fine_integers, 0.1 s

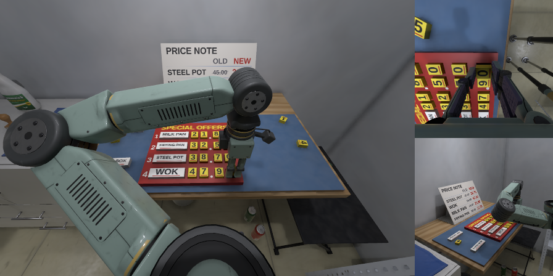R 502 -50 68, 0 0 -100, -100 -9 0, 31. Base. Head 4 46. Camera 236 6 459, 69 5 -72, 8 -100 0
50180,-5002,6754,23147,-21199,38,3108,0,0,0,756,8002

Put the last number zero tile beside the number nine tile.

50173,-4903,6354,23157,-21191,40,107,5,4,1,759,8001
